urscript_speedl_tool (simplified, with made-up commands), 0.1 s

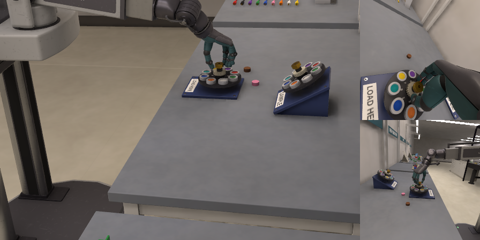R 80 739 1857, -1 100 -2, 89 2 46, 35, tips 15 22 122, 21 73 123, 4 72 123, -12 73 119, -28 75 108. Base. Camera 831, -3 45 89, 100 7 0

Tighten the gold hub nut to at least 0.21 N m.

speedl(in_tool([0.002, -0.002, 0.008, 0.00, 0.04, -2.11]), a=5)
rq_move(158)
set_thumb([0.000, 0.000, 0.000])
set_index([0.000, 0.000, 0.000])
set_middle([0.000, 0.000, 0.000])
set_ring([0.000, 0.000, 0.000])
set_little([0.000, 0.000, 0.000])
set_base([0.000, 0.000, 0.00])
